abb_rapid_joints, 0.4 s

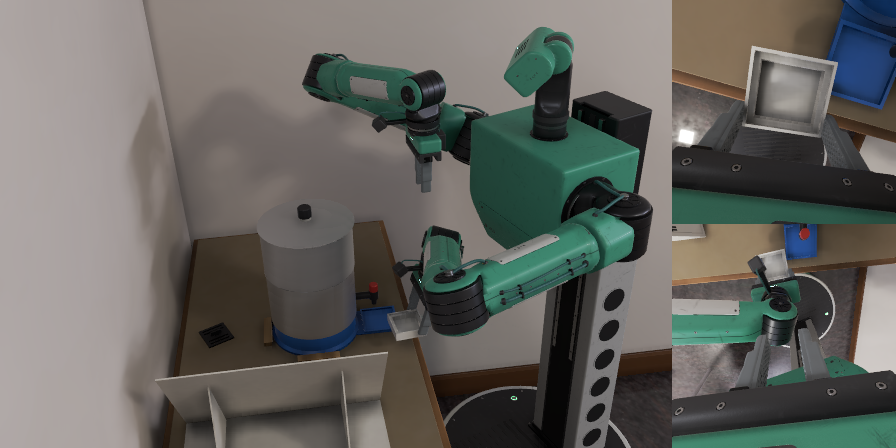R joints 118 28 -75 123 -53 98 -64, 335 -61 431, 0 0 -100, -25 -97 0, 31. L joints 89 7 -110 127 -119 80 -68, 361 -45 81, 27 -6 -96, -23 -97 0, 79. Torso joints 640. Base. Camera 1040 1127 1150, -33 -80 -51, -91 42 -6
T_ROB_R: MoveAbsJ [118.3,27.9,-74.9,123.1,-53.2,98.2,-64.0], vmax, fine, tool0;
T_ROB_R: g_MoveTo 30.6;
T_ROB_L: MoveAbsJ [89.0,7.4,-110.2,126.7,-119.0,80.0,-68.3], vmax, fine, tool0;
T_ROB_L: g_MoveTo 79.0;
Set_torso [639.6];
Set_base [0.0,0.0,0.0];

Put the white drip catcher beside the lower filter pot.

T_ROB_L: MoveAbsJ [87.4,-1.6,-109.2,114.5,-117.5,76.7,-76.9], vmax, fine, tool0;
T_ROB_L: g_MoveTo 69.2;
